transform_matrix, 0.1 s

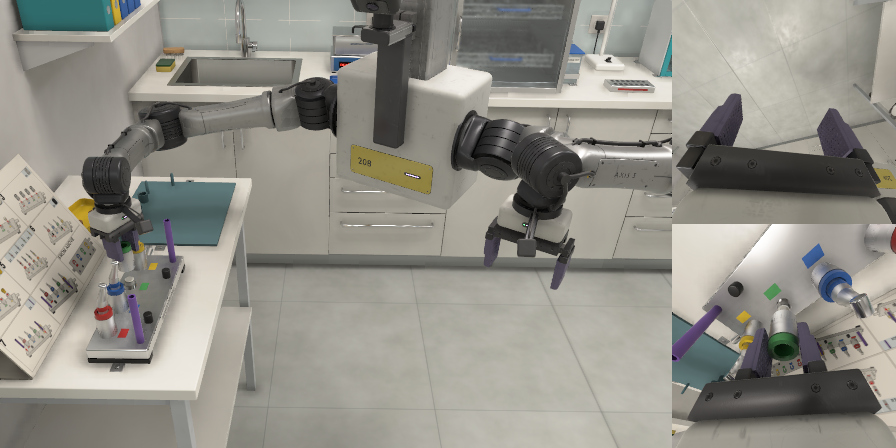R 551 -377 127, 0 0 -100, 100 7 0, 33. L 399 398 303, 0 0 -100, 0 -100 0, 94. Base. Camera 1210 562 851, -72 -45 -53, -54 84 2
right matrix: -0.068 0.998 -0.005 0.551 0.998 0.068 0.003 -0.377 0.003 -0.005 -1.000 0.127; gripper: 0.033
left matrix: 1.000 -0.001 0.000 0.399 -0.001 -1.000 0.001 0.398 0.000 -0.001 -1.000 0.303; gripper: 0.094
base: 0.000 0.000 0.000

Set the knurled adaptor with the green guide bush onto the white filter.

right matrix: -0.128 0.992 0.003 0.550 0.992 0.128 0.000 -0.378 0.000 0.003 -1.000 0.105; gripper: 0.000
left matrix: 1.000 0.000 0.000 0.399 0.000 -1.000 0.000 0.398 0.000 0.000 -1.000 0.303
